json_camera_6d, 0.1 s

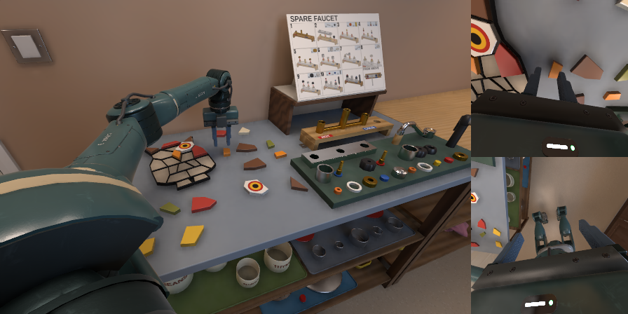R 259 8 134, 0 82 57, 71 40 -58, 110. L -47 -53 759, 1 82 57, 99 -9 11, 33. Base. Head 45 34. Camera 434, 0 -82 -57
{"right": {"position": [0.259, 0.008, 0.134], "rotation": [0.707, -0.400, 0.584, 0.707, 0.400, -0.583], "gripper": 0.110}, "left": {"position": [-0.047, -0.053, 0.759], "rotation": [-0.140, -0.559, 0.817, 0.990, -0.090, 0.108], "gripper": 0.033}, "base": [0.000, 0.000, 0.000], "head": [0.785, 0.601]}

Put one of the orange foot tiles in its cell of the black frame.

{"right": {"position": [0.259, 0.008, 0.134], "rotation": [0.707, -0.400, 0.584, 0.707, 0.400, -0.582], "gripper": 0.110}, "left": {"position": [-0.034, -0.046, 0.762], "rotation": [-0.105, -0.561, 0.821, 0.994, -0.071, 0.079], "gripper": 0.033}, "base": [0.000, 0.000, 0.000], "head": [0.785, 0.601]}
